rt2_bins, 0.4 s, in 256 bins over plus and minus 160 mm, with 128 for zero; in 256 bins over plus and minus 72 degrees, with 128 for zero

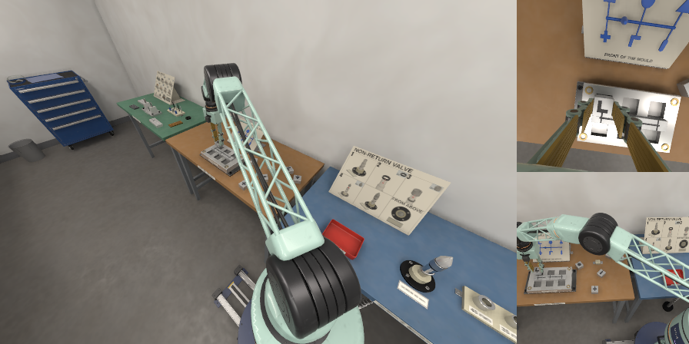R 978 -468 110, 0 0 -100, -100 0 0, 47. Camera 35 148 819, 49 -54 -69, -74 -67 0

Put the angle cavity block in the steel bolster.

0 127 129 117 128 128 128 201
